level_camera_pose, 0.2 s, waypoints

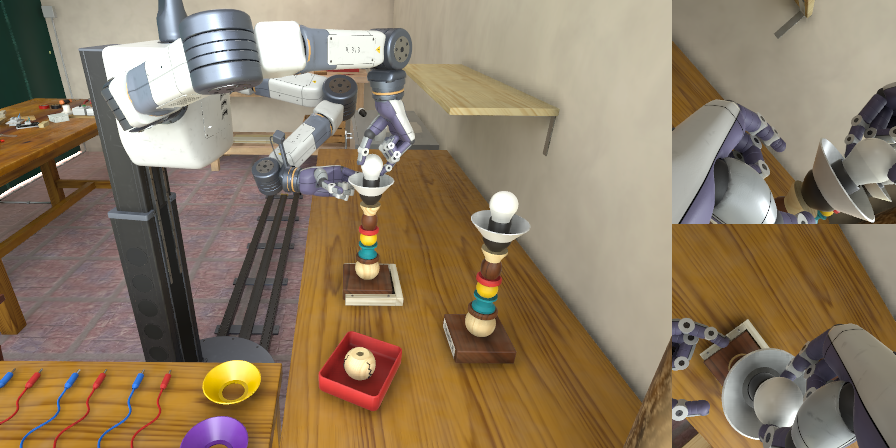R 79 286 848, -48 86 -15, 82 50 26, 24, tips 14 20 124, 15 73 125, 6 45 63, -10 43 56, -22 42 51. L 39 355 902, 60 0 -80, -80 0 -60, 40, tips 15 -9 124, 15 -85 125, 7 -43 74, -10 -40 66, -21 -39 59. Base. Camera 588, 0 45 89, 100 -1 0
R520572462452586485582550526024t500500500i500500500m500500500r500500500l500500500 L510589475560500420420500440040t500500500i500500500m500500500r500500500l500500500 B500500500

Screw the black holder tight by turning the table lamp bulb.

R519572462461587531567550446009t503513497i502485498 L510589476560501420420500440040r500499499l500500499 B500501500
